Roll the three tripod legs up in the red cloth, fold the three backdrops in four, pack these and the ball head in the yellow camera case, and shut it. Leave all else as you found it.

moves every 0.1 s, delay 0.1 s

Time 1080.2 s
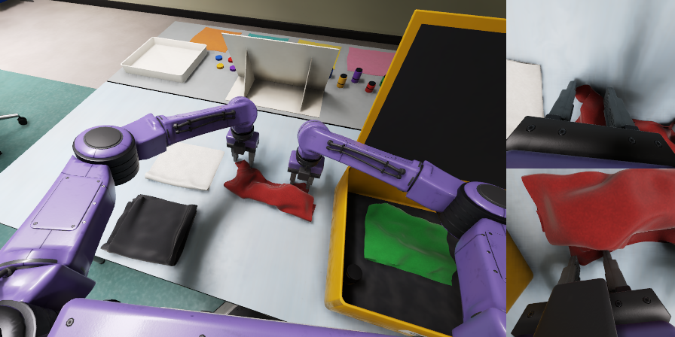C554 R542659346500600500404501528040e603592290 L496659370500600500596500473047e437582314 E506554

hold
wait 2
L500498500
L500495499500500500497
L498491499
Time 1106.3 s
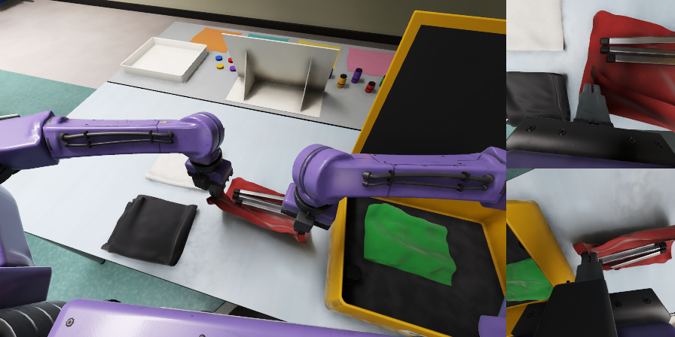C554 R530627296500600500408500540002e613568284 L479633323501600500592500460002e399564300 E506554

R498504493 L499503495
hold
hold
R500500500
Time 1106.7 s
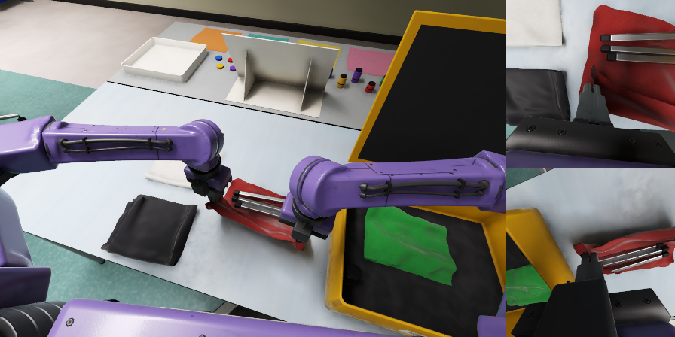C554 R530629293500600500408500540002e613568285 L478635321500600500592500460002e399565299 E506554

hold
hold
R500501499 L500501498
R499503497501501500500 L499502496500500499500
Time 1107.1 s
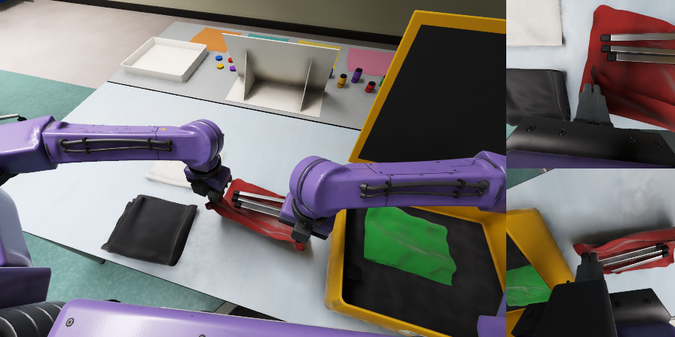C554 R530629293500600500408500540002e613568285 L478635321500600500591500460002e399565299 E506554

R498507493e500507501 L497505492501500499500
R497511489502500500500 L496508488502500499500
R496515486503500499500 L495511485503500499500
R496518484504500499500 L495512483503500499500
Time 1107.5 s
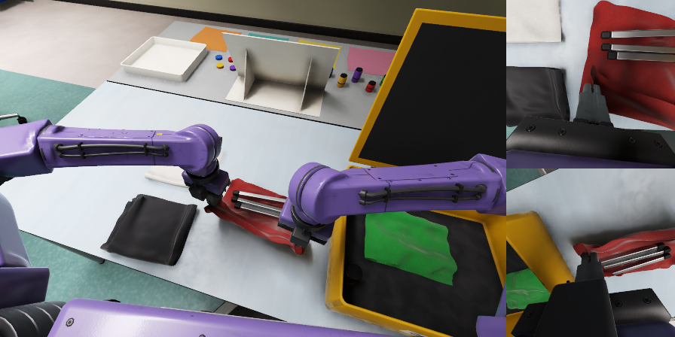C554 R529630291500600501409500541002e613569285 L477636318501600502591500460002e397565298 E506554

R496520484504500499500 L495514483504500499500
R496521484504500499500 L494516483504500499500
R496521485504500499500e491513507 L495517484504500499500e494504495
R496522486504500499500 L495517484504500499500e492510494
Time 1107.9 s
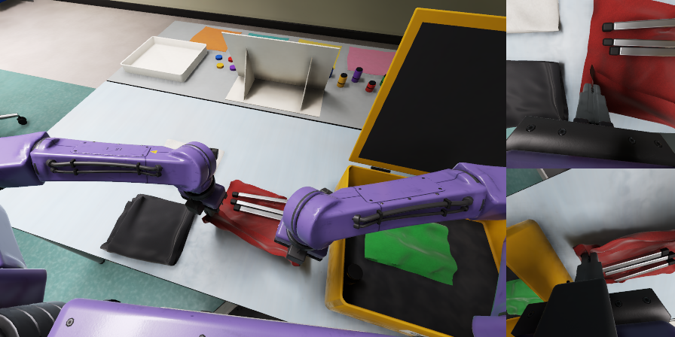C554 R528637286502600506409499541002e610571287 L476640313502600506592501460002e394567296 E506554

R496522487504500499500 L496517485504500498500
R496523487504500499500 L496518486504500498500
R496523488505500499500 L496519487504500498500
R496524489505500499500 L496519488504500499500
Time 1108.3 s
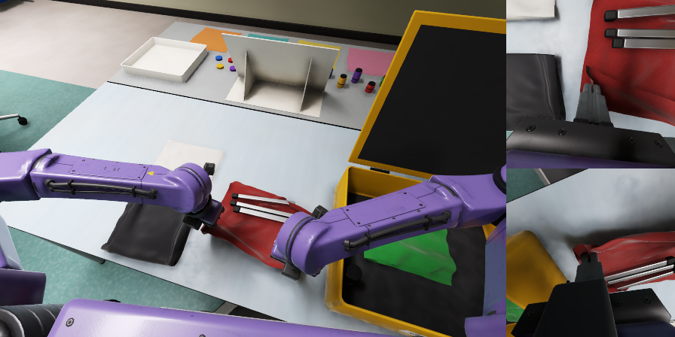C554 R526645282503599510409498541002e607577290 L474647308504599511592501460002e392571294 E506554

R497523490504500499500 L497519489504500499500
R498520492504500499500e490514505 L497517492504500499500
R499515494e494511503 L498513493
R499510496e495510501 L499509495
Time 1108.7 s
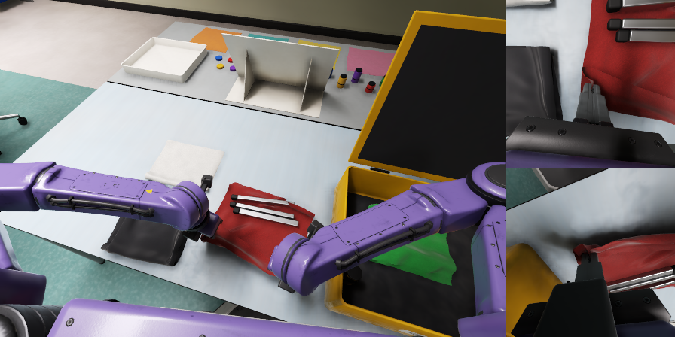C554 R525652279504599515409498541002e603581292 L473653305505599515592501460002e391574293 E506554

R500505497501500500500 L499505497501501500500
L500502499
hold
R500500500
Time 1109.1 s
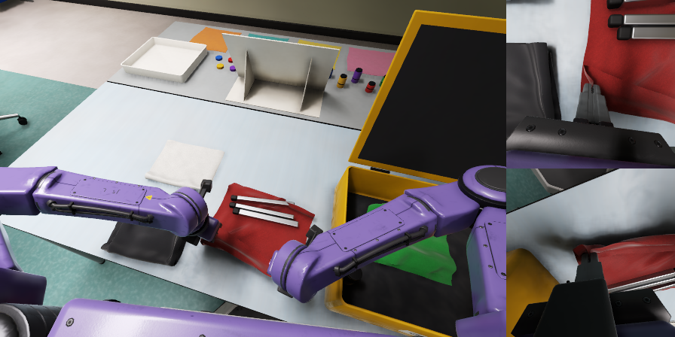C554 R525654278504599516409497540002e602583292 L473655304505599516591502459002e390576292 E506554

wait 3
B499500500
B497500500
B495500500
B494500500
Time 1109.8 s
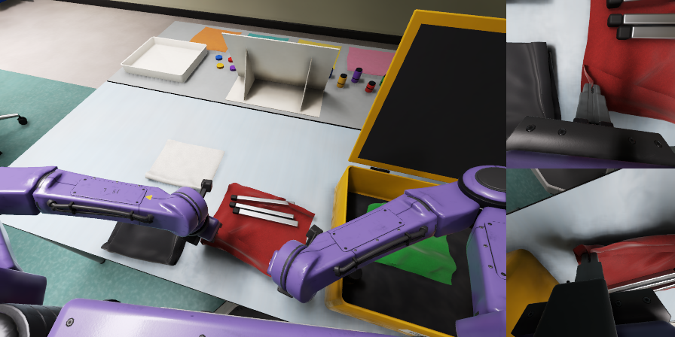C554 R525654278504599516409497540002e602583292 L473655304505599516591502459002e390576292 E506554

B492500500
B491500500
B489500500
B488500500
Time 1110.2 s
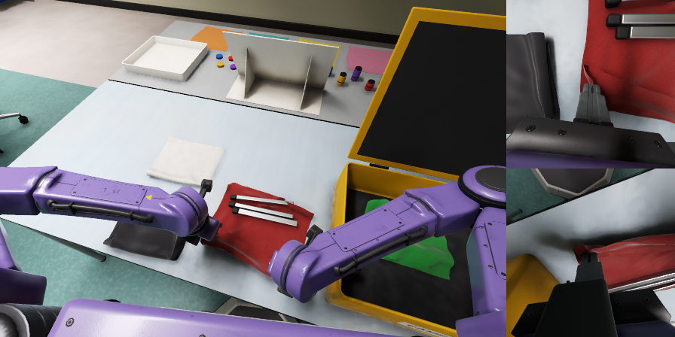C554 R525654278504599516409497540002e602583293 L473655304505599516591502459002e390576293 E506554

B487500500
B486500500
B485500500
B484500500
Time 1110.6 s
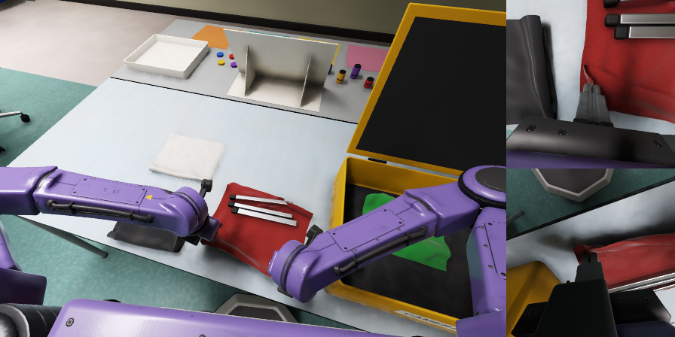C554 R525654278504599516409497540002e602583293 L473655304505599516591502459002e390576293 E506554

B484500500
B483500500
B482500500
B482500500
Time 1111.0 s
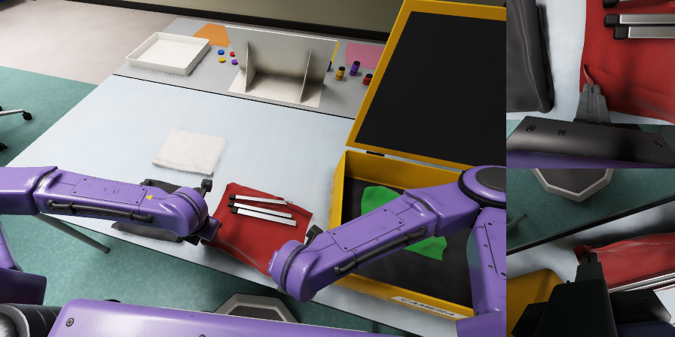C554 R525654278504599516409497540002e602583292 L473655304505599516591502459002e390576292 E506554

B482500500
B483500500
B483500500
B483500500
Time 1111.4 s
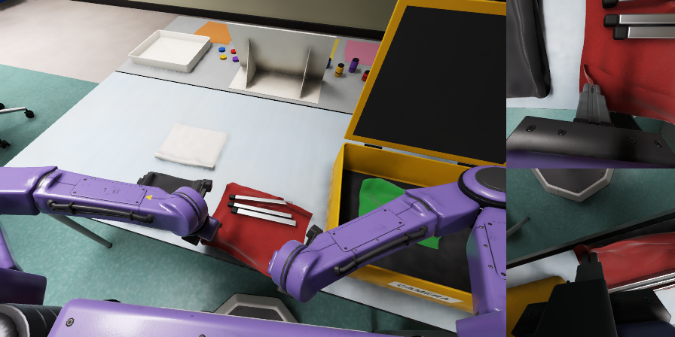C554 R525654278504599517409497540002e602583293 L473655304505599516591502459002e390576293 E506554

B483500500
B484500500
B484500500
B485500500
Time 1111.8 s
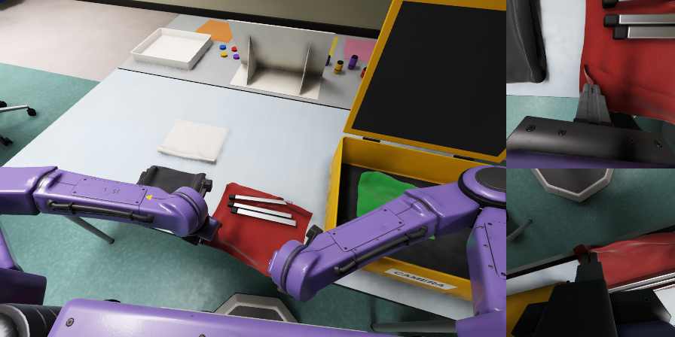C554 R525654278504599517409497540002e602583293 L473655304505599516591502459002e390576293 E506554

B487500500
B488500501
B489500501
B490500500
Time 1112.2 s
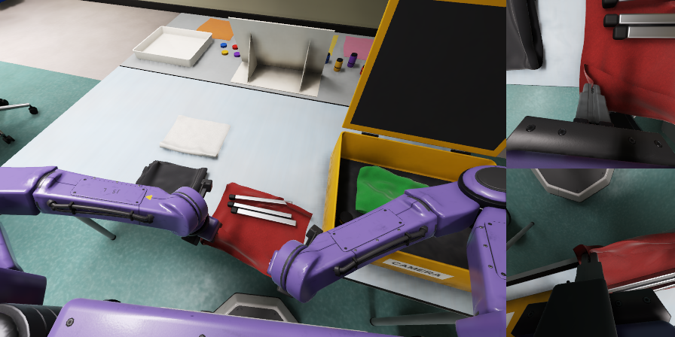C554 R525654278504599516409497540002e602583293 L473655304505599516591502459002e390576293 E506554

B492500500
B493500500
B495500500
B497500500
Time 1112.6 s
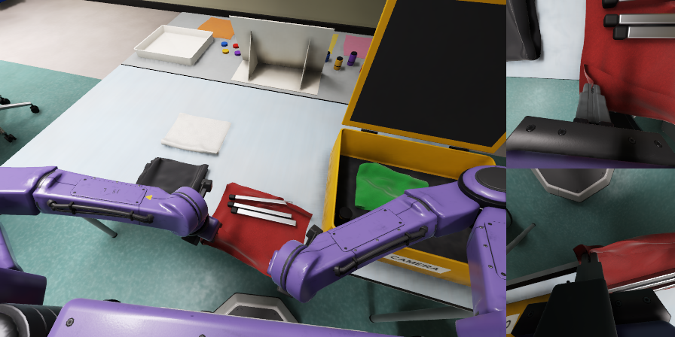C554 R525654278504599517409497540002e602583293 L473655304505599516591502459002e390576292 E506554

B498500500
hold
hold
hold
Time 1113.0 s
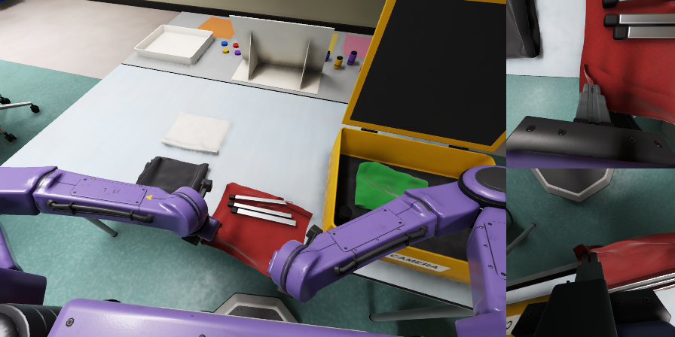C554 R525654278504599516409497540002e602583292 L473655304505599516591502459002e390576292 E506554

R500498501 L500498500
R500495502499500500500 L500496501499500500500
R500489504498500500500 L500492502498500501500
R501483505497500501500 L501488502497500501500
R502478507496500501500 L501484504497500501500
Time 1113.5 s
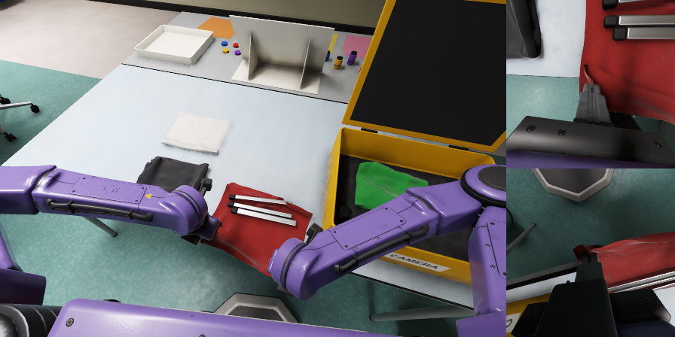C554 R525653279504599516409497540002e602582292 L473654304505599515591502460002e390575292 E506554

R502474509496500501500e513486494 L501482505496500501500
R503473510495500501500e512485493 L501481506496500502500
R503473511495500501500e512485493 L502481507495500502500
R504475513495500501500e512486493 L502483507495500502500
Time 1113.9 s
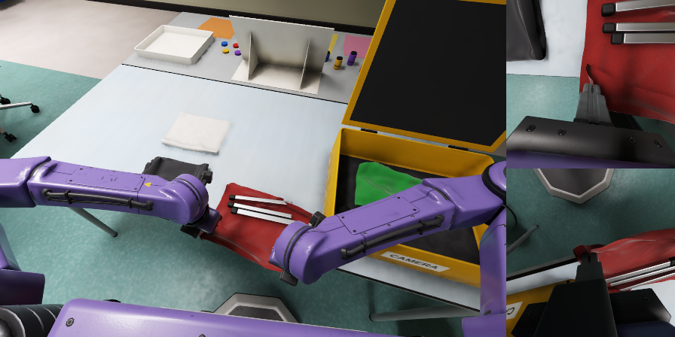C554 R526645281503599511409498540002e606578291 L473649306504599511591501460002e391572293 E506554

R504475514496500501500 L502483508495499502500
R505476517496500501500 L503484510496499501500
R506476520496499501500 L504485512497499501500
R507477522496499501500 L504486514497499501500
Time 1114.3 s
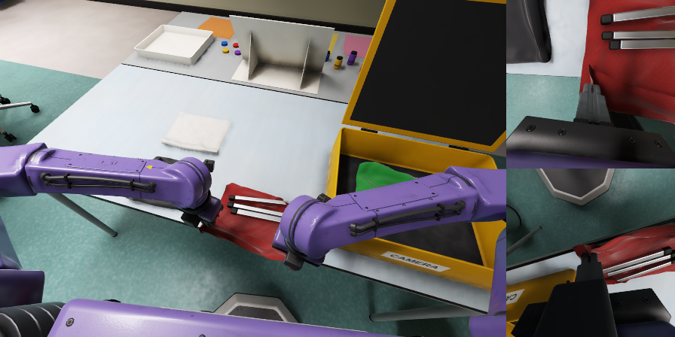C554 R527637286502600507408499540002e609572288 L474643308502600506592501460002e392568294 E506554

R507477524497498501500 L504487515497499501500
R506478522497498501500 L504487514496498501500
R505479519497498501500e505493495 L503487512
R503481513e502493497 L502486508497498501500
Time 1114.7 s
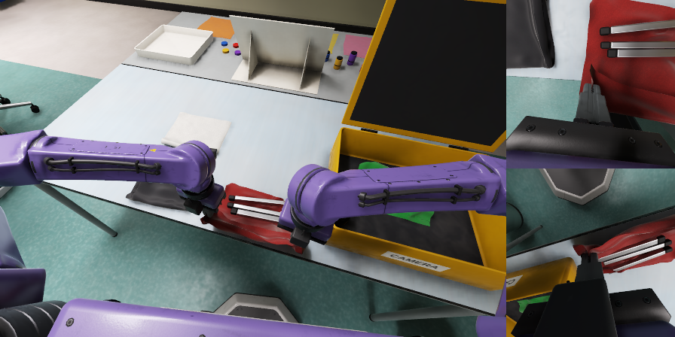C554 R529629293500600503408499539002e613569285 L475638313501600503592500461002e395565296 E506554

R502482507498499500500e502493498 L501486504
R501483502e500492499 L501486501499499500500
R500483500499499500500 L500486500500499500500
R500484499 L500486499500499500500
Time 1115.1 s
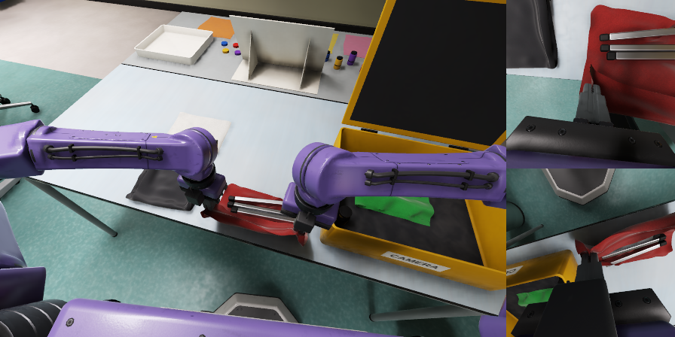C554 R530623296500600500407500537002e613566284 L476634315500600500593500463002e396563296 E506554

R500484499500499500500 L499485499500499500500
R499485498500499500500 L499485497
R499485497500498500500 L499485497500499500500e498496497
R499486495 L499485495
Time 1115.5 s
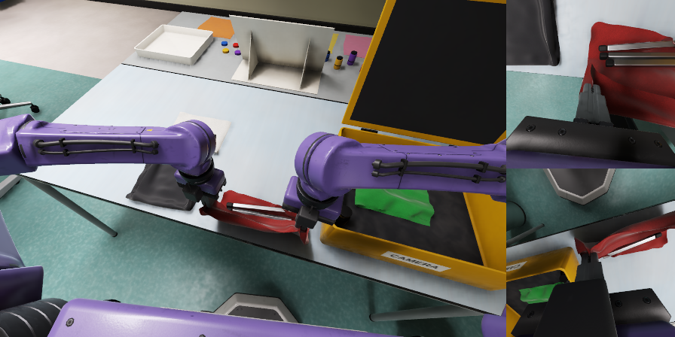C554 R530618296500600500407500536002e613563284 L476629315500600500593500464002e395561295 E506554

R499487495 L499486495500499500500
R498489494 L498486494
R498490494500499500500 L498488494499499500500
R498493494 L498490495
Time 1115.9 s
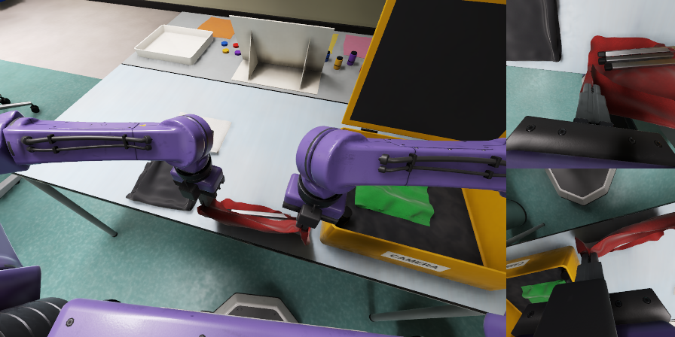C554 R530614295500600500406500535002e613560283 L476625313500600500594500465002e394559294 E506554

R499495496 L499494496
L500496498500499501500
R500499499 L500498499
hold
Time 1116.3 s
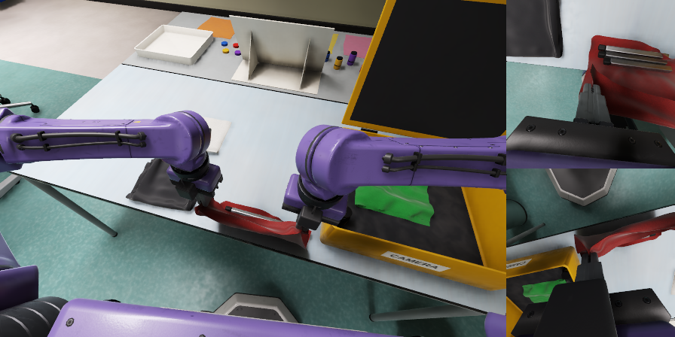C554 R529612293500600500406500534002e613559283 L475622312500600500594500466002e394558293 E506554

L500500499500500500500
hold
hold
hold
hold
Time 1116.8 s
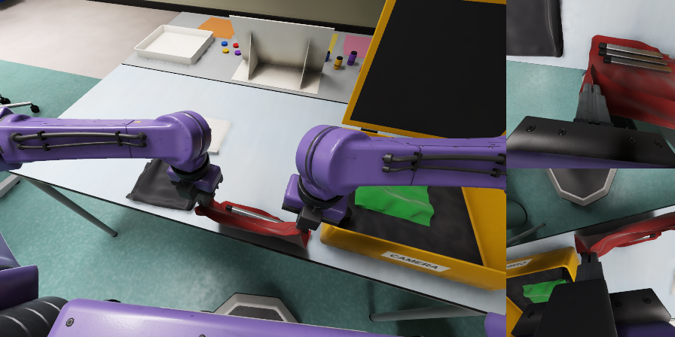C554 R529612293500600500406500534002e613559283 L475622312500600500594500466002e394558293 E506554

R501500501 L500500501
R501500503 L500500503
R502499507500499500500 L501500506
R504499510 L502499508500499500500
R505499513e502505499 L503499510
R505499514500499500500e501506500 L504498511
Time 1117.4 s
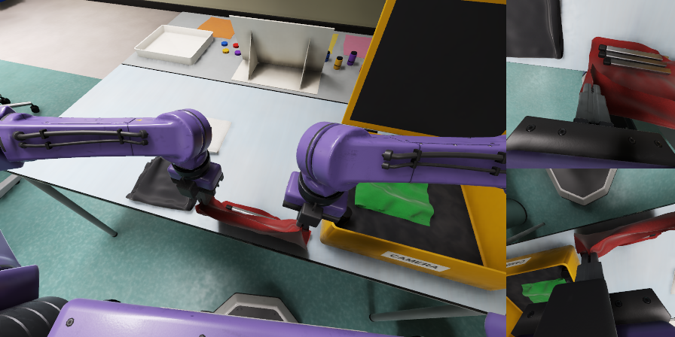C554 R530612295500600500406500534002e613559283 L475622313500600500594500466002e394558294 E506554

R505498514500498499500 L504498511500499500500
R505497513 L503497511500498499500
R504497511500498499500 L502497510
R503497509 L502496508
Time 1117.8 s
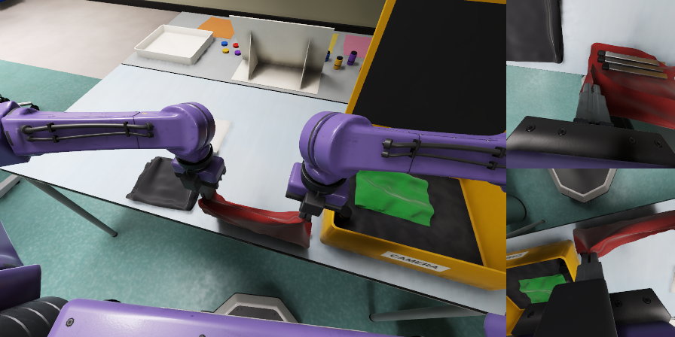C554 R532611299500600500405500532002e613560283 L477621317500600500595500468002e396557295 E506554

R502496508 L502496507500499500500
R502495507501499500500 L503494507
R502493507 L502493506500499500500
R502492506500498500500 L502491506501499500500
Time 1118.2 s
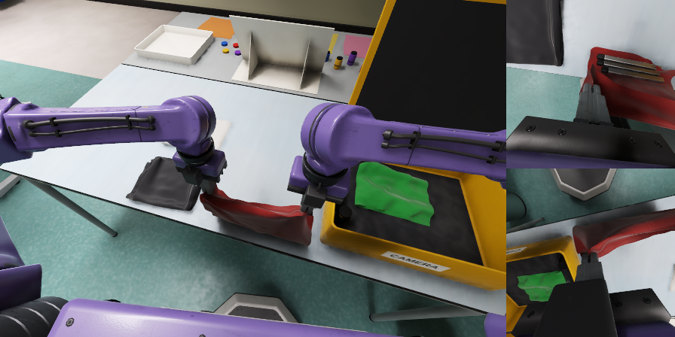C554 R532610302501600500405501531002e614560283 L477620319500600499595499469002e397557296 E506554

R502489505 L501489505
R501488504 L501487505500499500500
R501486504500499500500 L501485505500499500500
R501485504 L502484505e504495501
